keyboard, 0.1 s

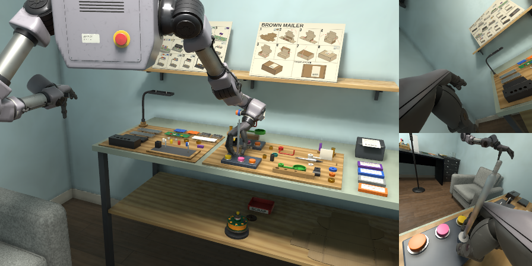R 184 545 1447, 6 94 -33, -98 0 -18, 26, tips 15 26 124, 22 66 125, 5 68 125, -11 40 66, -27 38 59. L -552 347 1436, 3 86 50, -5 50 -86, 96, tips 15 12 123, 26 -105 124, 5 -106 125, -16 -106 122, -40 -102 103. Base. Camera 1377, 1 30 95, 100 -2 0

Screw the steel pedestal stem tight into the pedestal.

R> f1 x7 thumb 0 2 0 index 1 -1 0 middle 0 -2 0
